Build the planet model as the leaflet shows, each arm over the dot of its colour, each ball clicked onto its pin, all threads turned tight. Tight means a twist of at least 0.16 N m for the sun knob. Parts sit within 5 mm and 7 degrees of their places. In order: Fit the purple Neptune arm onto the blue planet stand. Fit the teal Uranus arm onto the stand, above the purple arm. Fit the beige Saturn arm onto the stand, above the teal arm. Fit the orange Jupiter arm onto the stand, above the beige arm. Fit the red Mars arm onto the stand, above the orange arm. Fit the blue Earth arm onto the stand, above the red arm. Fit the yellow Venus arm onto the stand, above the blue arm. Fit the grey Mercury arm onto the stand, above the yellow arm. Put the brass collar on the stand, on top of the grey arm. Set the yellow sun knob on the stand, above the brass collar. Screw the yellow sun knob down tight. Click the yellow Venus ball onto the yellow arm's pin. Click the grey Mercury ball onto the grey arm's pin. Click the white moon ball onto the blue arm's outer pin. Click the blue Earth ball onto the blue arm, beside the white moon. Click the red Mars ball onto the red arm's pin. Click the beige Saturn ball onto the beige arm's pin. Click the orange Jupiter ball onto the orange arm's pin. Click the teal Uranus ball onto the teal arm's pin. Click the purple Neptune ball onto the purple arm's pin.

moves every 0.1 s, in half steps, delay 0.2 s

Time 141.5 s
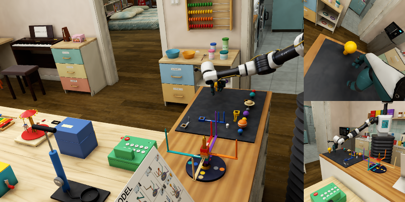C527 R578713659500600500571500570050t515514624i523580626m506579625r490540566l479539560e632653601

R474494489500472500500
R461492491502458500500
R452492487500446500500
R446492486500440500500
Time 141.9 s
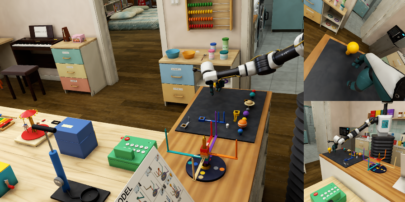C527 R575712658500600500564500577050t515514624i523580626m506579625r490540566l479539560e632653600

R446492484500436502500
R448492482502436502500
R451492479502436500500
R453492477500436500500
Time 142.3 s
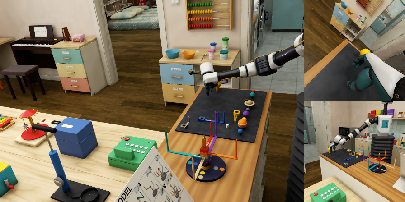C527 R563711656500600500523500597050t515514624i523580626m506579625r490540566l479539560e635654601

R456494474500436502500
R458494472500436502500
R463494471500436500500
R465494467500436500500
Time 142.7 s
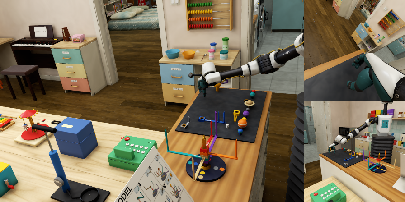C527 R553709652500600500478500598050t515514624i523580626m506579625r490540566l479539560e638652604

R468494464500436500500
R472494462498436500500
R477494461498436500500
R479496458500436502500
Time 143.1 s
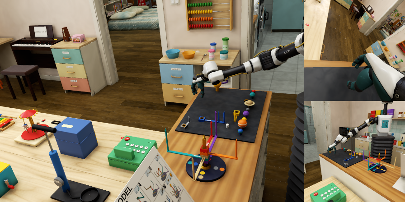C527 R546708646500600500438500578050t515514624i523580626m506579625r490540566l479539560e641647608

R482496456500436502500
R484496452500436500500
R487496449498436500500
R491496448498436500500
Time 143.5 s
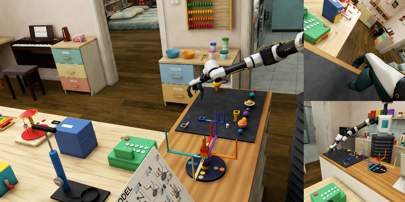C527 R542708639500600500410500543050t515514624i523580626m506579625r490540566l479539560e642643611

R494496446500436500500
R496498442500436500500
R499498439500436500500
R501500437500436498500
